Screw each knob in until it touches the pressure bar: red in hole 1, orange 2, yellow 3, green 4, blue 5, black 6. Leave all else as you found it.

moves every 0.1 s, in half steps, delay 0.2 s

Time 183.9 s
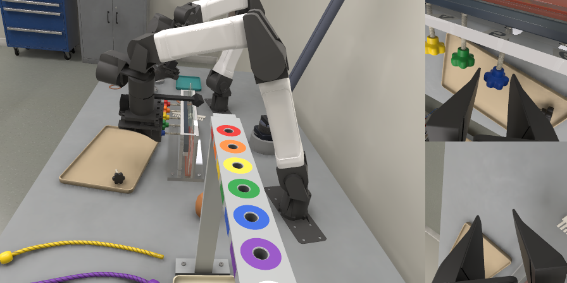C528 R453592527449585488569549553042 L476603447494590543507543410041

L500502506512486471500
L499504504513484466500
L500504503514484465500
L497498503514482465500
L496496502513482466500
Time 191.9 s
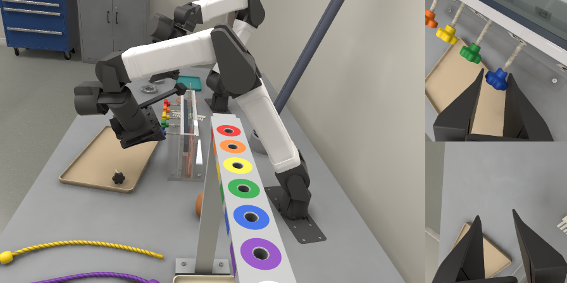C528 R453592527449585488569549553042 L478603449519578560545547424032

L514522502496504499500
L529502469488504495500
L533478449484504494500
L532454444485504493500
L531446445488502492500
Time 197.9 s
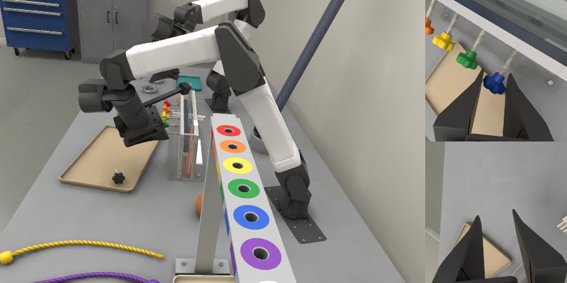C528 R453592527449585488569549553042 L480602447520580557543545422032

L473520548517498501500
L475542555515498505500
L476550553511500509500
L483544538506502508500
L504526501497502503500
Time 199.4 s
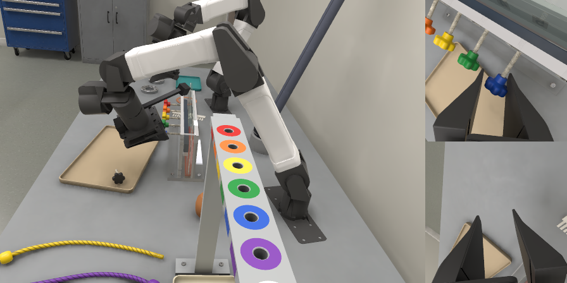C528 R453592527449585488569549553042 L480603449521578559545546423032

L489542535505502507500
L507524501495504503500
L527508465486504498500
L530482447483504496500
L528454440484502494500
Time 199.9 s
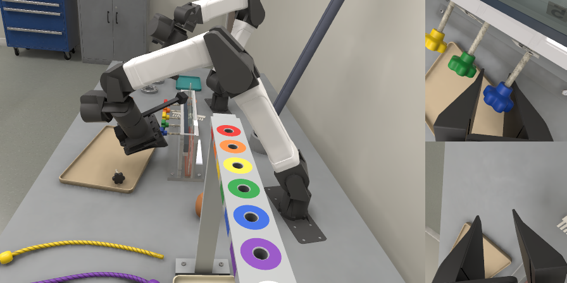C528 R453592527449585488569549553042 L480610451522579557544545422032

L527446441488502492500
L519454453492500494500
L499470489504498498500
L479488522516498503500
L475514539517498504500
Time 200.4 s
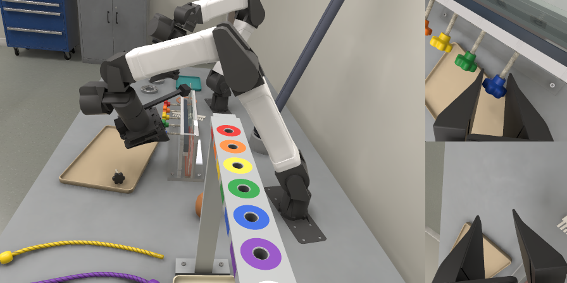C528 R453592527449585488569549553042 L480603448521579557544545422032

L474536549
L478546544509500508500
L484546531503502508500
L503528503495504506500
L522510468485504503500
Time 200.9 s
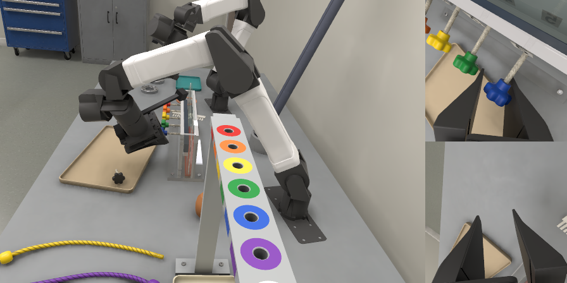C528 R453592527449585488569549553042 L480608452522577560545546424032

L527482450483504499500
L527458441483504496500
L527450444
L519454453492500494500
L498470490505498497500
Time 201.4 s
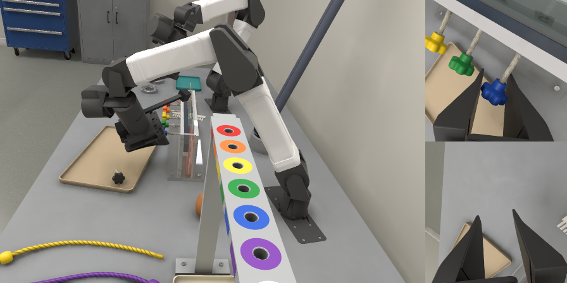C528 R453592527449585488569549553042 L480606449521580556543544421032

L477488527516498503500
L474516543516498503500
L474540552
L478546550510500506500
L486542538506502508500
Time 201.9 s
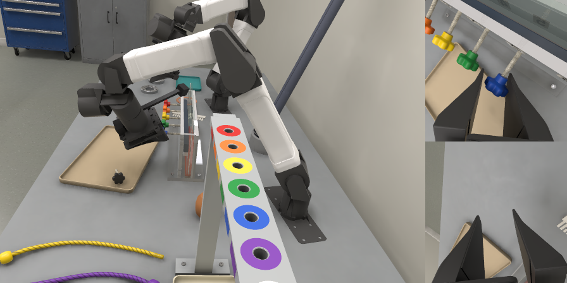C528 R453592527449585488569549553042 L480604449522577559545546424032

L509524502496502505500
L526508470487504500500
L530478452484504497500
L531454442485504495500
L530446444
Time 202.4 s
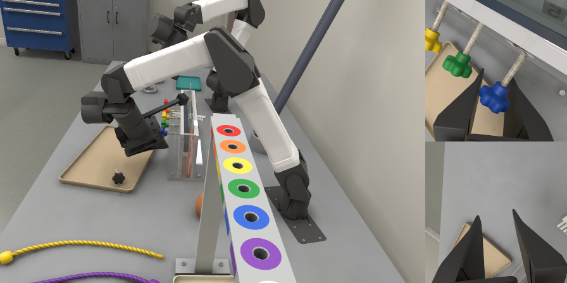C528 R453592527449585488569549553042 L480610451521579557544545422032

L521454460492500494500
L500470494505498497500
L479486527517498501500
L474510546519498503500
L475532555
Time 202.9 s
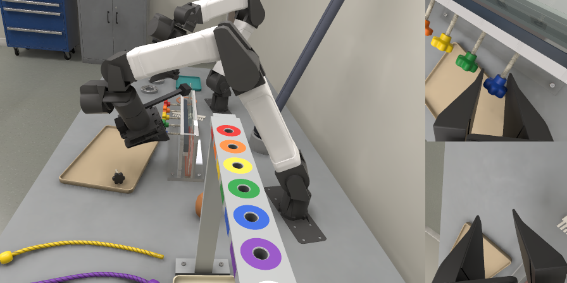C528 R453592527449585488569549553042 L480603448520579557544545422032

L477542549511500509500
L484540537505502510500
L503526505498504506500
L519510472487504500500
L524484447483504499500
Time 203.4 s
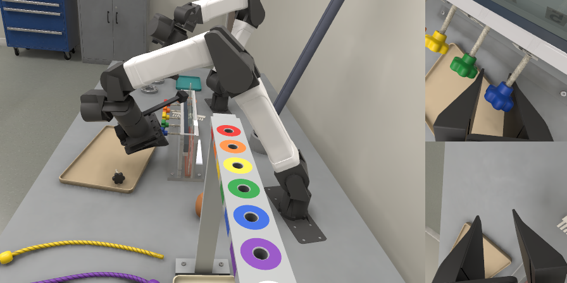C528 R453592527449585488569549553042 L480609452521578559544546423032

L522454440486502498500
L521442442
L517446446491500495500
L516466456
hold
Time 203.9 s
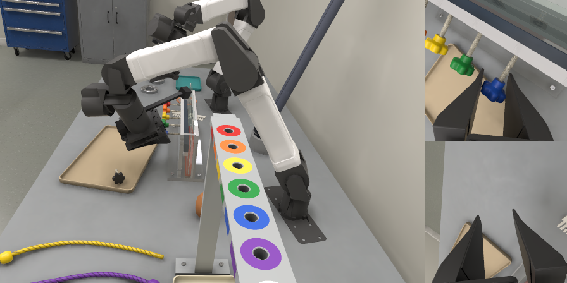C528 R453592527449585488569549553042 L481604448522580556543544421032

hold
hold
L491494498502500501500
L472498526515498505500
L468522544516498506500
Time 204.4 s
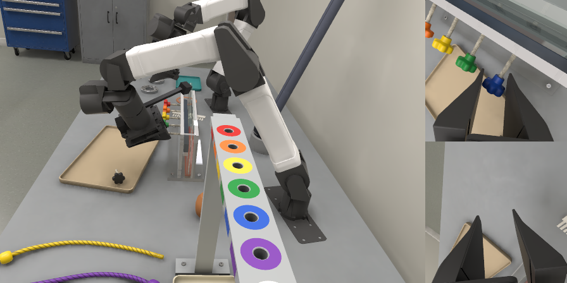C528 R453592527449585488569549553042 L481602447522579557544545422032

L469546555
L474552549509498511500
L482546537504502511500
L503524503495504506500
L520506470487504502500
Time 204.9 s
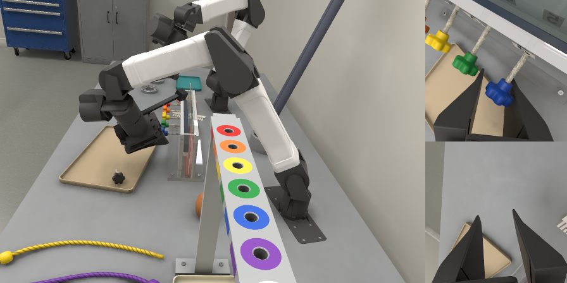C528 R453592527449585488569549553042 L480608452522578559545546423032

L526480451484504500500
L525454445486504498500
L525446445490502494500
L518452460495500493500
L499468492505498497500
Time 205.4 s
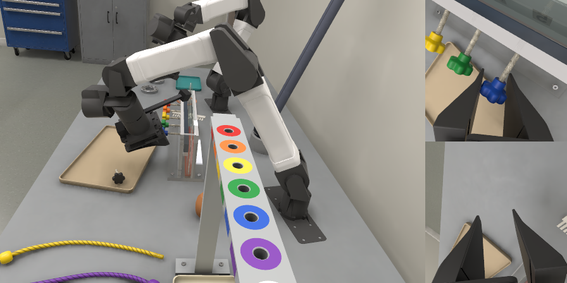C528 R453592527449585488569549553042 L481607449520581555542543421032

L481486526516496503500
L476514543517498504500
L476540553
L480550548510500506500
L487544536508502506500
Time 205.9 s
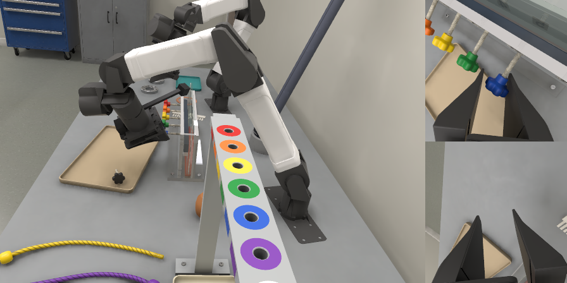C528 R453592527449585488569549553042 L480604450522578559545546423032

L504524501497502503500
L524506468488502498500
L530478449484504497500
L529452441485504495500
L528444442488502492500
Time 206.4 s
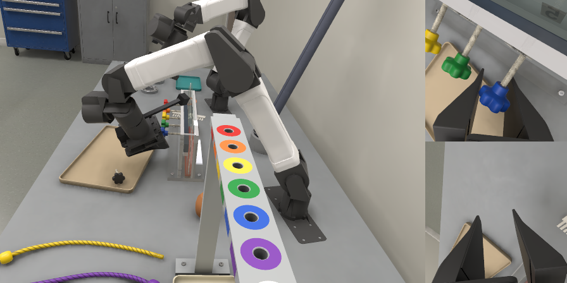C528 R453592527449585488569549553042 L480610451521579557544544422032

L519452459495500493500
L501472490505498497500
L481488523516498500500
L476516540516498503500
L477540551
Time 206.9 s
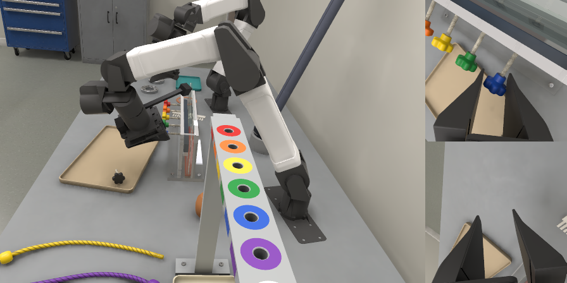C528 R453592527449585488569549553042 L481602448520579558544546423032

L482548545508500506500
L489544535505502507500
L506528505495504503500
L523510473487504500500
L527482452484504497500
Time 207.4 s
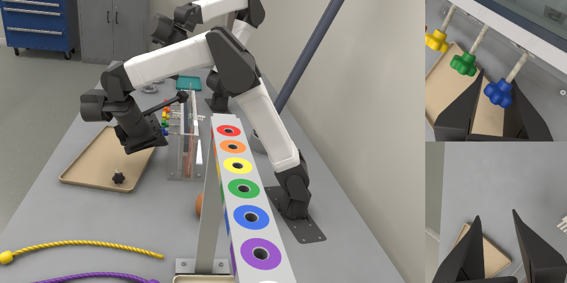C528 R453592527449585488569549553042 L480609452520578559544547423032

L531456442484504494500
L530448444487504494500
L524448450490502494500
L522456456492500494500
hold
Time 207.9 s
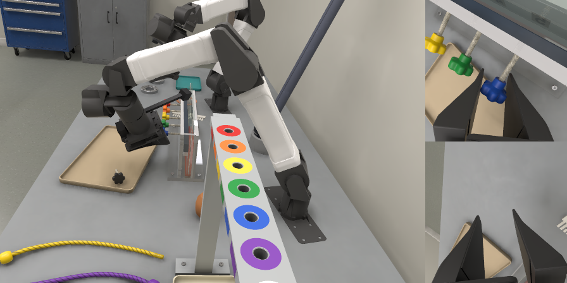C528 R453592527449585488569549553042 L481606448521580556542544421032

hold
hold
L497478495504498501500
L476484525516496503500
L474508543516498506500
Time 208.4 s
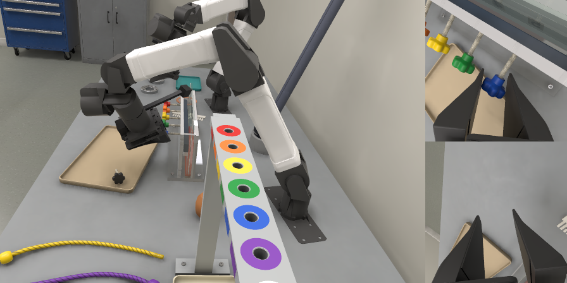C528 R453592527449585488569549553042 L481604448521579557544544422032

L476532553
L478544547510498506500
L483552538506502508500
L499542510499506507500
L518520476489506504500
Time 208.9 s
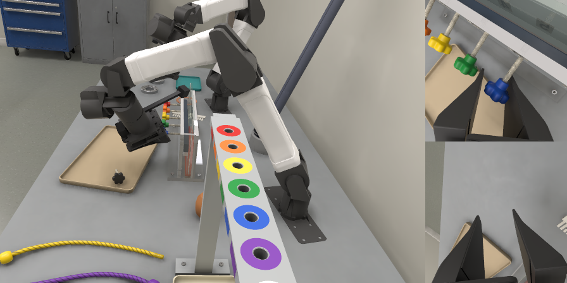C528 R453592527449585488569549553042 L481605451522578559546545424032

L522488453484504500500
L521460444486504498500
L521448444490502497500
L517446449493500496500
L516452453
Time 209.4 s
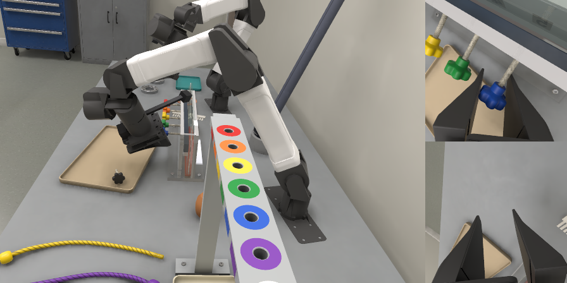C528 R453592527449585488569549553042 L482607449522580555542543420032

hold
hold
hold
hold
L506476463490500499500
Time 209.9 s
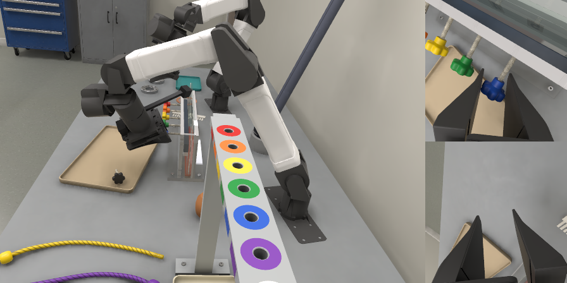C528 R453592527449585488569549553042 L482604448523579556543544421032

L494482466492500501505
L475492474494500500500
L459510483496498499503
L457524489492492494500
L468532488486486488500
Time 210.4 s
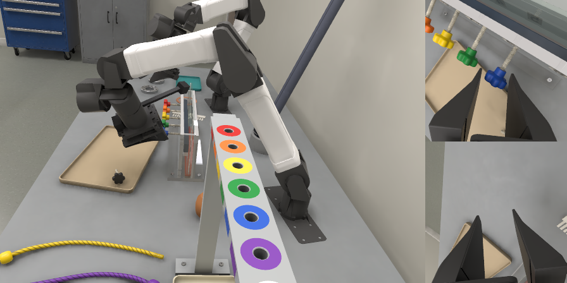C528 R453592527449585488569549553042 L478601446521580557543544422039

L479526485480476486500
L484520481476470488500
L484518479475466489500
L487516478475466489500
L487506478477464493500
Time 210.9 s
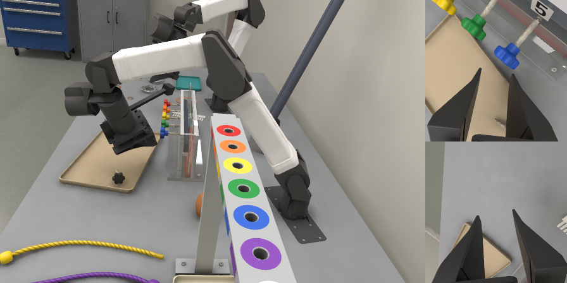C528 R453592527449585488569549553042 L472606444518585550558532425039

L487500478477464496500
L485498477477462499500
L481502476479462497500
L481504476479462497500
L482506474479462497500
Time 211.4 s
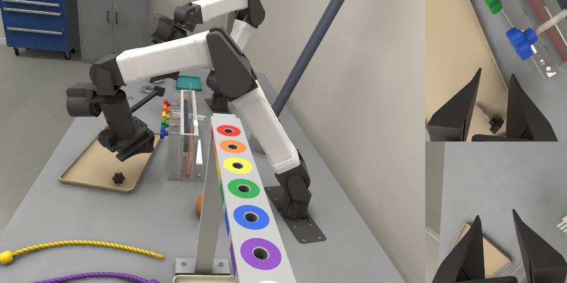C528 R453592527449585488569549553042 L469610440512592538579514440039

L482504474480460499500
L482502472480460502503
L481500470482460503500
L479500469482460503500
L479500466482460503500
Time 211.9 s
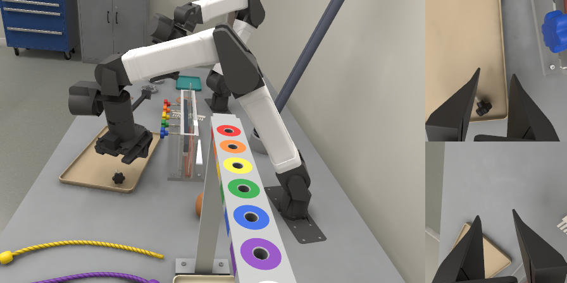C528 R453592527449585488569549553042 L465612435506597526594504466042

L479500466483460504500
L480498465484458507500
L480496465484458507500
L480494465484458507500
L480494465485458508500
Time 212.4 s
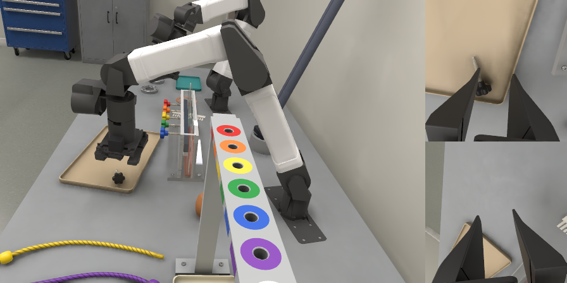C528 R453592527449585488569549553042 L460614428498599513600502496042

L481494463487460510500
L481494463488462508500
L485492469491470508500
L491492477494478508500
L496492483495486506500
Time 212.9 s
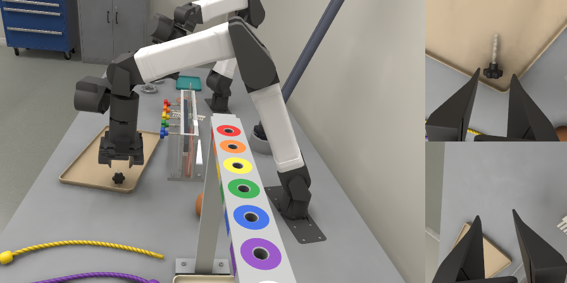C528 R453592527449585488569549553042 L456614421493600501596507526042

hold
L495492493499496504500
L497490495
L498492496
L500500494
L500512494
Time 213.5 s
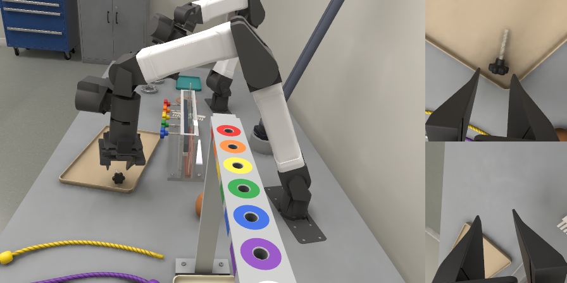C528 R453592527449585488569549553042 L456614419491600498594509533042

L502522494502498501500
L504530495500496500500
L505536494
L504540493500496497500
L505536494
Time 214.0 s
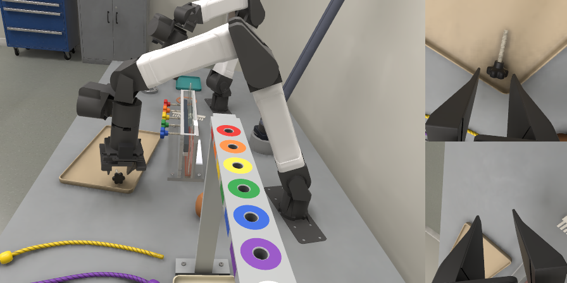C528 R453592527449585488569549553042 L456618419491600498594509533042

L505530494
hold
hold
hold
L502514494501498496460
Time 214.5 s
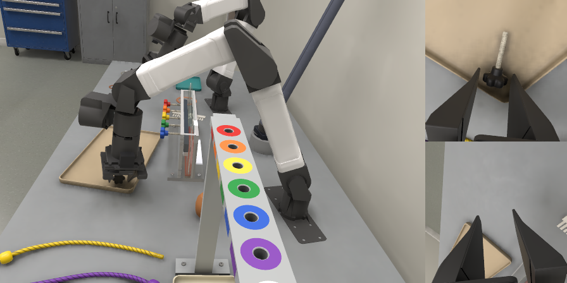C528 R453592527449585488569549553042 L457623418491600498594509534042

hold
L503512497
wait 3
L501498498
L502484501500500500500
L502464501500502500500
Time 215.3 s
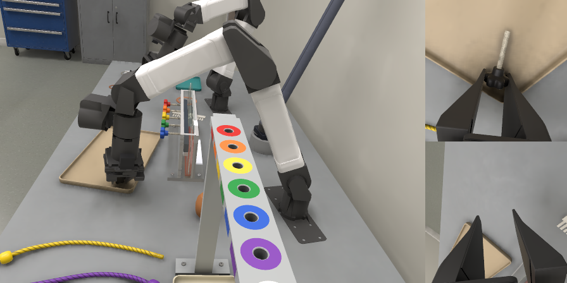C528 R453592527449585488569549553042 L457624418492600498594509534028

L499444502503506503500
L495440509506516505500
L495446515509528508500
L497460516512534508500
L500468516513538506500
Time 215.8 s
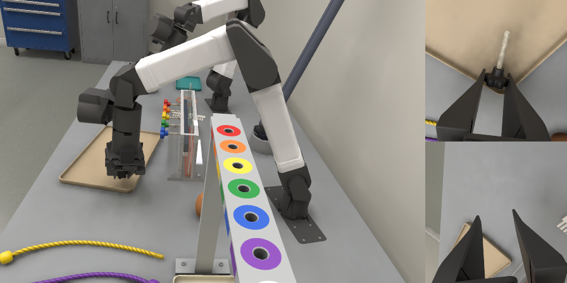C528 R453592527449585488569549553042 L458620418494600499595506532028

L500474516513540506500
L500480516513540506500
L503490515515540505500
L505496512514540502500
L507498511514540502500
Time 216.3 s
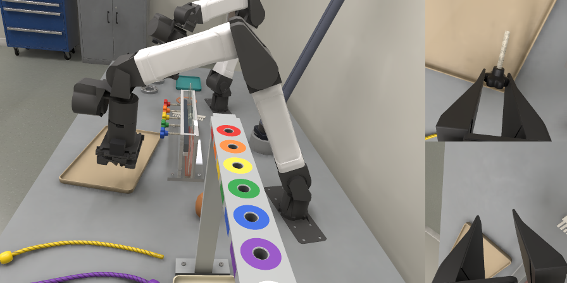C528 R453592527449585488569549553042 L459613422492599510600508504028

L505494510515540505500
L503492508515540507500
L501490508513540509500
L501490508515538510500
L502492507515538510500
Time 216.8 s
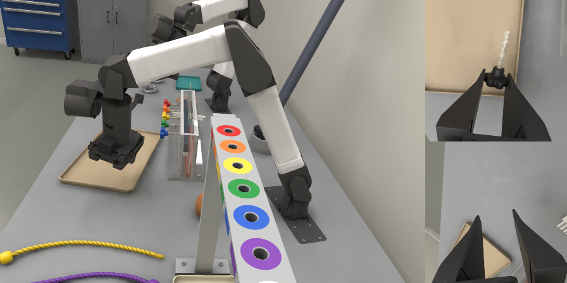C528 R453592527449585488569549553042 L460611425493597524594514470028

L505494507513538509500
L506494508513538509500
L512492510512540508500
L518490513512540508500
L518490513510540506500
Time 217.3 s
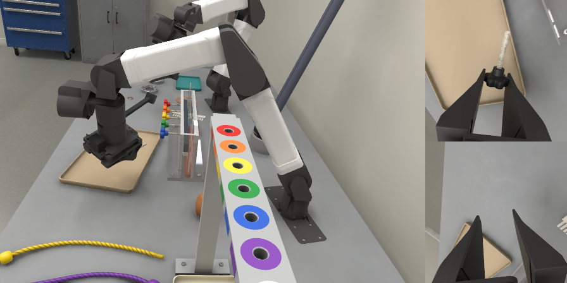C528 R453592527449585488569549553042 L461609427494594534581525447028

L518490516512540508500
L517490517512540508500
L518490518512542508500
L518490518513542509500
L518490516515540510500
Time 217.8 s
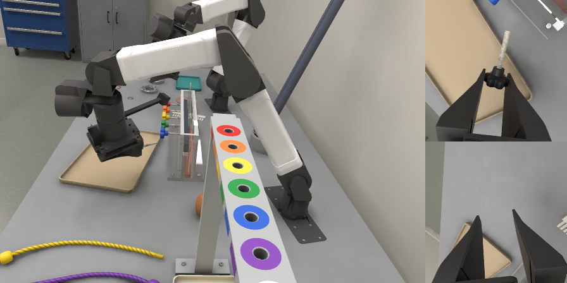C528 R453592527449585488569549553042 L466606430501590543557535425028

L518488516515540510500
L515490516514538512500
L515492516514536512500
L517494514513534509500
L520496517512526508500
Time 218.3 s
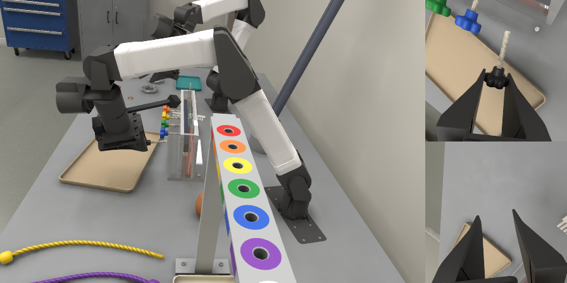C528 R453592527449585488569549553042 L470603432508586550527547416028

L524498518509518505500
L527502515506510502500
L522496511
hold
hold
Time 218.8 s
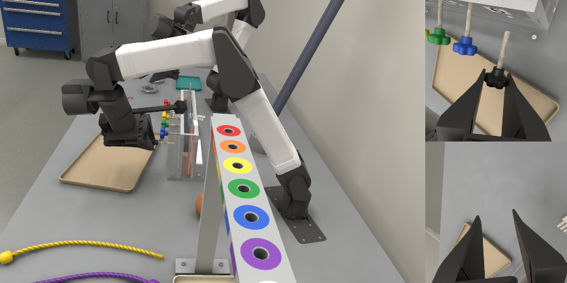C528 R453592527449585488569549553042 L475604435514583554510553416028

hold
hold
L502484507
L503480508503500505500
L503482508
L505486507
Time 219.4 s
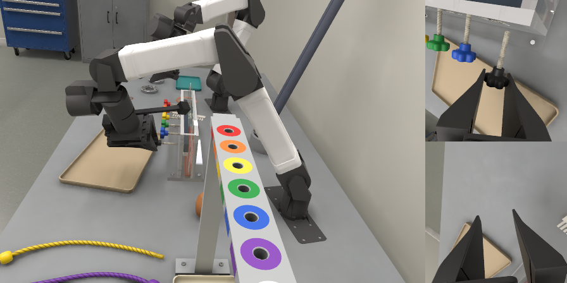C528 R453592527449585488569549553042 L476604435514583554510553416028

L508490506503500500500
L512492508503500497500
L516492509
L518492507501500496500
L515488507503500497500
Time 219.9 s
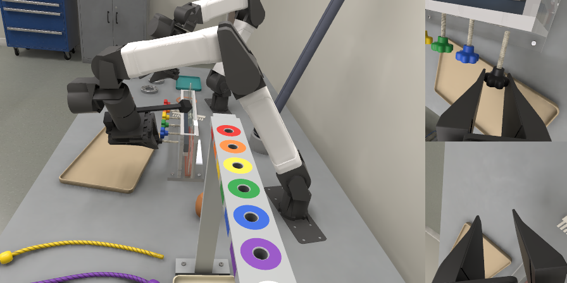C528 R453592527449585488569549553042 L477603436514583554509554416028

hold
hold
L513490509514500496500
L516492506525500495500
L519494508535500493500
L522496508536500491500
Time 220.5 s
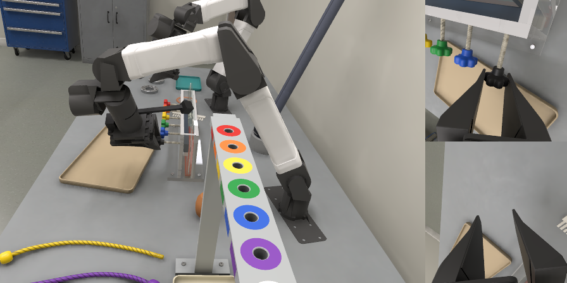C528 R453592527449585488569549553042 L478603435515581557510556418028

L523498507535500490500
L520498507535500490500
L519498506535500490500
L516498506533500492500
L500502503526500501500
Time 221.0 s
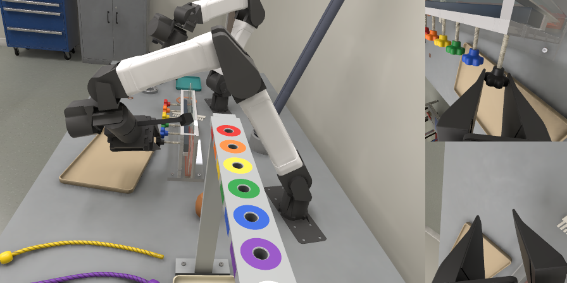C528 R453592527449585488569549553042 L478602436512564575508575434028

L486504501515498510500
L484506500
hold
L486506501505500510500
hold
L486506501505500510512
L493502499503500505500
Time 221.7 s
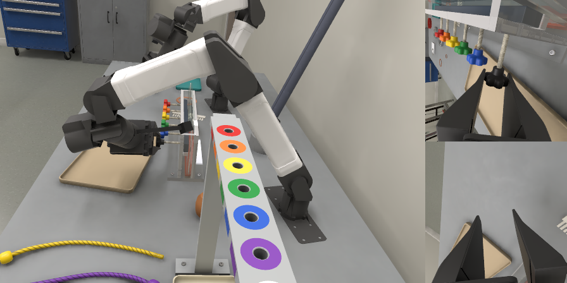C528 R453592527449585488569549553042 L477602436511555583507582444028

L498496499500500500500
L503496500493500499500
L503498500486502498500
L503498500477502499500
L503494503472504499500
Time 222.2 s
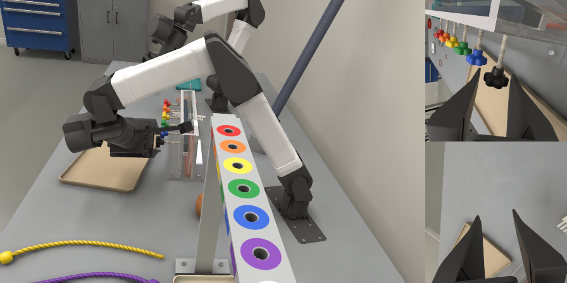C528 R453592527449585488569549553042 L478602436511556582507582444040

L502490501465506501500
L499488502462504502500
L498486499462502502500
L500484497463500503500
L500484497471498504500
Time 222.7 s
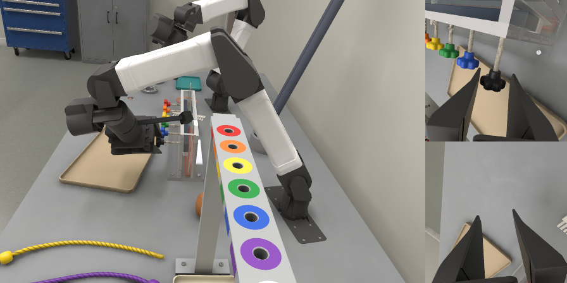C528 R453592527449585488569549553042 L479603436516570569509569428040

L498484499478498505500
L497484500486498504500
L497486500
hold
hold
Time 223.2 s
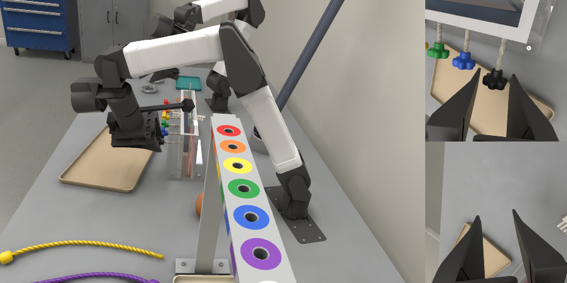C528 R453592527449585488569549553042 L479603435516585551509550414040

L503484518506500500491
L506486534513498498500
L504506548515498497500
L503528561515500497500
L506536555513502498500
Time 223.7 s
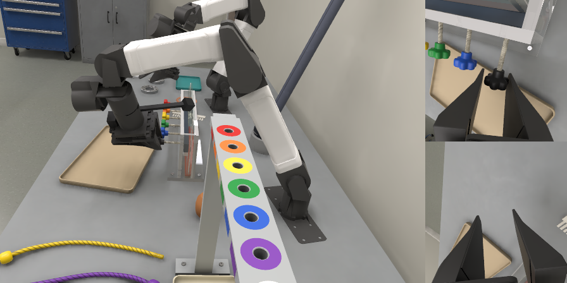C528 R453592527449585488569549553042 L479603436516584551510550414032

L505532541505500497500
L503522503496502499500
L500512463486502501500
L502490442483502499500
L507466440486500498500
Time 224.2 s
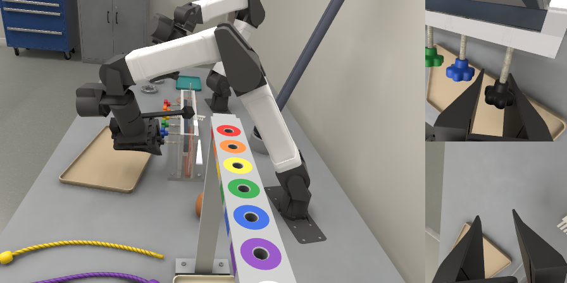C528 R453592527449585488569549553042 L479609438515586549508549413031

L507456443
L504462459494498500500
L505468497506498500500
L506478534518496497500
L503502555518498497500
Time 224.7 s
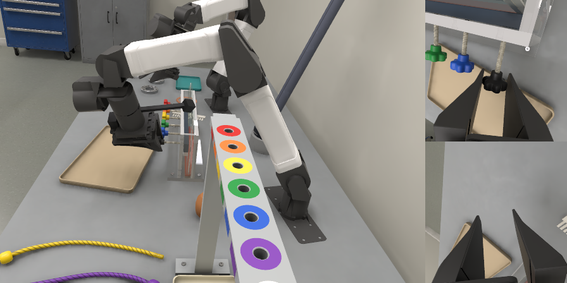C528 R453592527449585488569549553042 L479603435516586549509548413031

L501524564517498499500
L500534558511500499500
L502532541508502499500
L500520500497502500500
L497510466489502501500
